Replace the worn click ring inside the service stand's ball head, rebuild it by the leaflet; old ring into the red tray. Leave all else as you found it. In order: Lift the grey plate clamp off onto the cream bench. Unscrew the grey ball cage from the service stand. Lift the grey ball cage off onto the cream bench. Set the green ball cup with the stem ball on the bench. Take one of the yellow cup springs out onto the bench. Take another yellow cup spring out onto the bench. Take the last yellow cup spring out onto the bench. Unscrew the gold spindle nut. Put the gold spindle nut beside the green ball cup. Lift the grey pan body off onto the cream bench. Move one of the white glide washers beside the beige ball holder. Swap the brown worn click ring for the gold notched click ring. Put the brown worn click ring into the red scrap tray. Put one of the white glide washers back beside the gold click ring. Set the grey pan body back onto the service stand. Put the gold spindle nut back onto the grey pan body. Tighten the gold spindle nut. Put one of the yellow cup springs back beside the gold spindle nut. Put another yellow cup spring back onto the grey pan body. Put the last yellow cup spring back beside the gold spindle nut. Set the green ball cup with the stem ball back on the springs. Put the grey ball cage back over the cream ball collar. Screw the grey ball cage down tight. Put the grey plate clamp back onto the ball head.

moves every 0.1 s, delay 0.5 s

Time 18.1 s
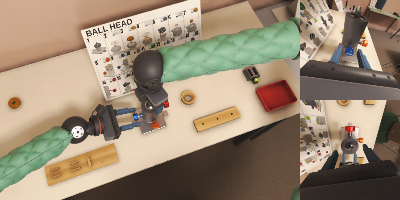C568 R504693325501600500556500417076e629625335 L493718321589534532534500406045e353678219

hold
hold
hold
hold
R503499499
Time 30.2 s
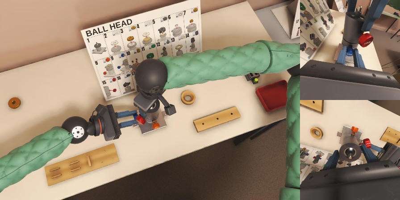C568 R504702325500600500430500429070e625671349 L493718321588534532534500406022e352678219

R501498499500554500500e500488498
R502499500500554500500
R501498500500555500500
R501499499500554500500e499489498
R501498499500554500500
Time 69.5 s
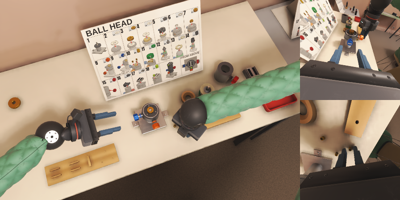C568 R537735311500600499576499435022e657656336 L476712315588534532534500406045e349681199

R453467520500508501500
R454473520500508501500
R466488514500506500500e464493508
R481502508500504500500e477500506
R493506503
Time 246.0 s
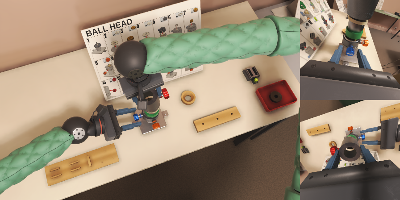C568 R502685325517599496408514465062e618635342 L493718321588535533535500406045e352681219

R503499499
R503499499
R503499499
R503500499500500502500
R504501498501500504500
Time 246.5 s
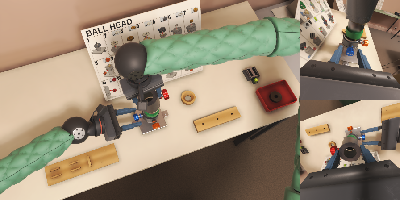C568 R502687325517599496408514465062e618636343 L493718321588535533535500406045e352681219

R505501498501500506500
R504500499501500507500
R504501499501500507500
R504502498502500506500
R504502499502500506500e511507500
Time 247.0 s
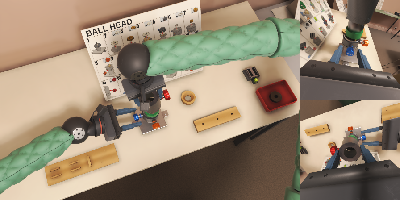C568 R503688325515599496407512465062e620637343 L493718321588534533535500406045e352681219

R503502499501500506500e511507500
R503503499501500505500
R504503499501500504500
R504503499501500505500
R503503499501500504500
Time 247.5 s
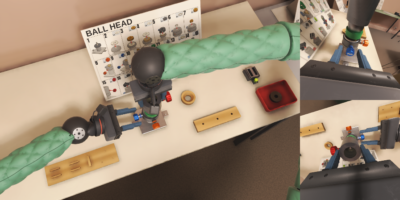C568 R505690324503600499406502465062e627641343 L493718321588535533535500406045e352681219

R503503499500500503500
R502503499500500503500
R502503499
R502503499
R501503499
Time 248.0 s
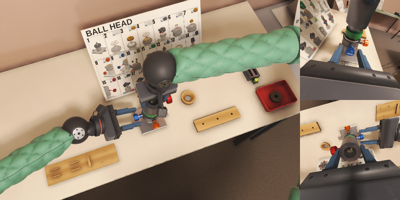C568 R506692324493600501407494465062e634644342 L493718321588535533535500406045e352681219

R500501499
R500499499
R500499499
R499499500
R499500500500500499500
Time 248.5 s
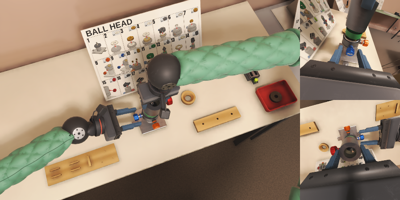C568 R507695324490599501407491465062e637646342 L493718321588535533535500406045e352681219

R499501500500500496500
R498501499499500494500
R498502499499500494500
R502498499500500501500
hold
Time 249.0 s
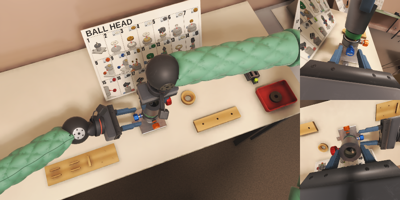C568 R506695324490600501407491465062e636647343 L493718321588535533535500406045e352681219

hold
hold
hold
hold
R501493500
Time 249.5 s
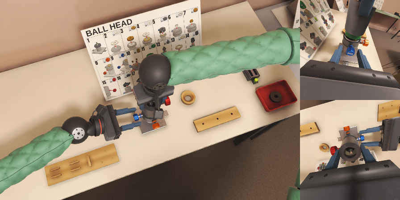C568 R505696325495600500406495465062e632646343 L493719321588534533535500406045e352681219

R502487499
R502485499
R501485499
R501485499
R501485499e497494499
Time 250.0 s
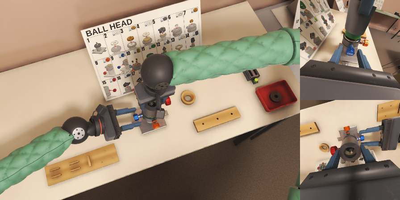C568 R505696324495600500406495465062e633646343 L493719321588534533535500406045e352681219

R501485499
R501485499
R501485499
R501485500
R502485500
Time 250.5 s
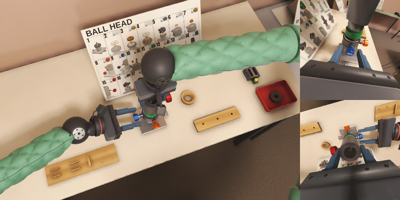C568 R505689324495600500406495465062e633644342 L493718321588535533535500406045e352681219

R505486500
R519490507500500499500e513500496
R534496514500500497500e527503493
R542498517500500496500e531509493
R540498517500499497500e529510493
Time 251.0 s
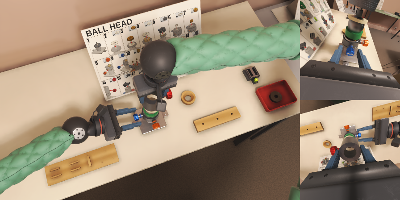C568 R505681325495600500406495465062e632640341 L493718321588535533535500406045e352681219

R524499510500499498500
R508498503
R501498499
hold
hold
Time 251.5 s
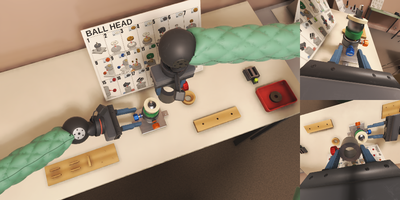C568 R520678331499600500406499465062e643640338 L493718321588535533535500406045e352681219

hold
R500491499
R496484498
R483484492
R470490485e467490508
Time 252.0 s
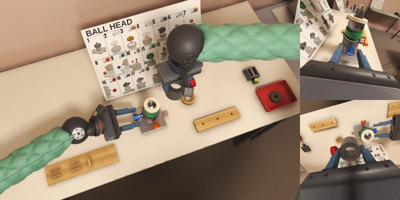C568 R523678333500600500407500464062e648641336 L493719321588534533535500406045e352682219

R463500483e461492510
R466507484e463498510
R477512488e474504509
R489514493e486509507
R500517498e497514506
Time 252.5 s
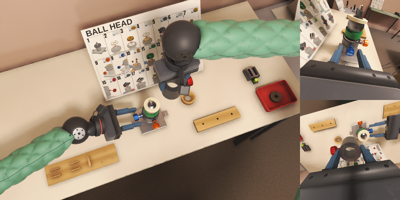C568 R518674331500600500407500464062e644638337 L493718321588535533535500406045e352682219

R506520499e502515505
R505515500e502512504
R503508499500501500500e499508503
R501502499e498504502
R501499499500500500500
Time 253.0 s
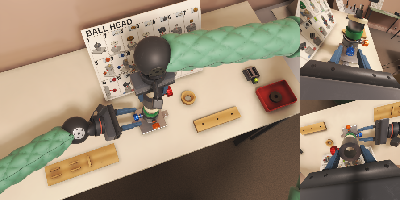C568 R505680325500600500407500464062e630636341 L493719321588535533535500406045e352681219

hold
hold
hold
hold
hold
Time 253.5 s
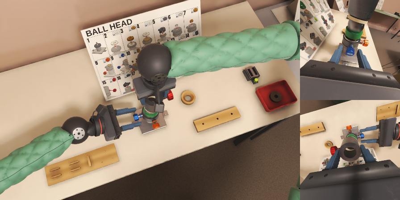C568 R506686325500600500406500465062e631640342 L493718321588534533535500406045e352681219

R501500499
R501501499
hold
R501499499
R501499499
hold
R500499499
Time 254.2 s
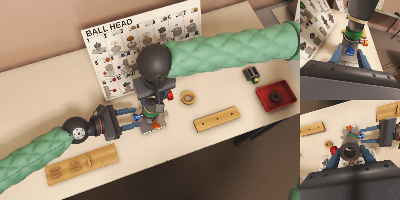C568 R506686325500600500406500465062e631640342 L493718321588535533535500406045e352681219

hold
R501499499
R501499499
hold
R501499500
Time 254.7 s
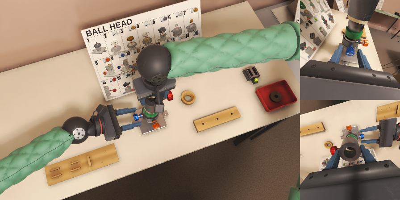C568 R506687325500600500406500465062e631640342 L493718321588535533535500406045e352681219

hold
R501499499
hold
hold
hold
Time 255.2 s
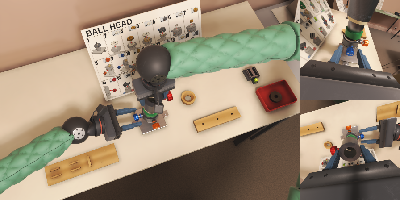C568 R506687325500600500406500465062e630641342 L493718321588535533535500406045e352681219

R501494499
R501491499
R501492497
R501495494
R501496493
R501496493
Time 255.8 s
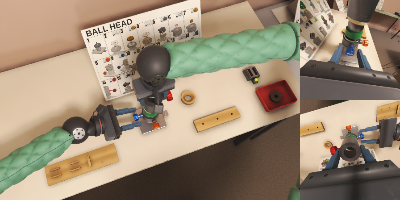C568 R506688325500600500406500465062e630641342 L493718321588535533535500406045e352681219

hold
hold
hold
R500500503
R499502505
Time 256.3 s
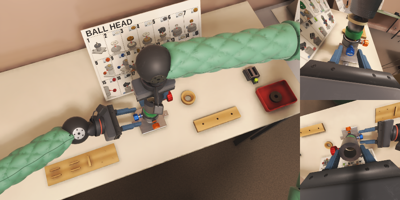C568 R506685323500600500406500465062e630639342 L493718321588535533535500406045e352681219

R499503505
R500502503e497504502
Re498502501
R501499499
hold
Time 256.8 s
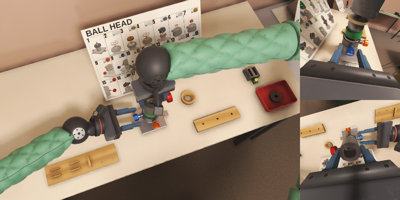C568 R505685323500600500406500465062e630640342 L493718321588535533535500406045e352681219

hold
hold
hold
hold
hold
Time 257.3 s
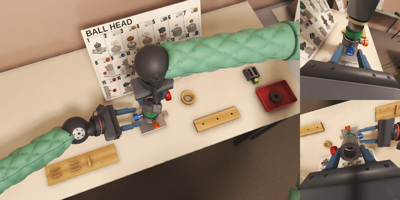C568 R505686324500600500406500465062e629640342 L493718321588535533535500406045e352681219

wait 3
R501499499
R501500499
R501502499
R501503499
R501503499
R501503499
R501504499
R502504500
R502503500
R501503499
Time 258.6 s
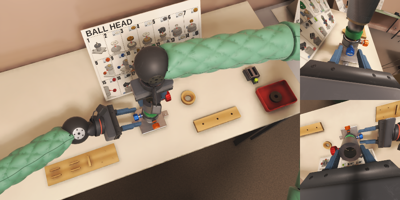C568 R505688324500600500406500465062e629641342 L493718321588535533535500406045e352681219

R501504499
R501504499e498504502
R501504499e498502501
R501503499
R501502499
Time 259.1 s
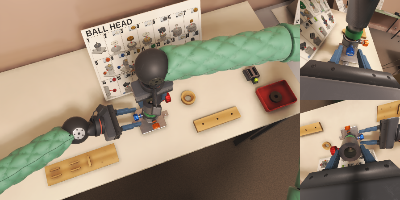C568 R505691325500600500406500465062e629643343 L493718321588535533535500406045e352681219

hold
R502499499
hold
hold
hold
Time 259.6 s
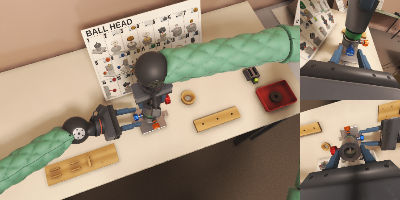C568 R504694324500600500406500465062e629643343 L493719321588535533535500406045e352681219

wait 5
R501499500
hold
R501500500
R501502499
R501503499
R501503499
R501504499
